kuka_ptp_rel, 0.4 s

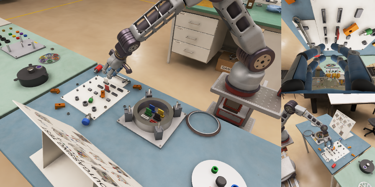R joints 46 38 91 -40 34 -15, 703 -564 104, -1 -51 -86, 100 -1 0, 14, tips 18 -15 147, 18 15 146, -18 15 147, -18 -15 146. Torso joints 421. Base. Camera 1280 47 665, -62 -45 -64, -60 80 2

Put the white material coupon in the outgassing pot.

PTP_REL {A1 3.56, A2 5.52, A3 -6.57, A4 1.99, A5 -0.97, A6 -5.07}
GRIP(13.3)
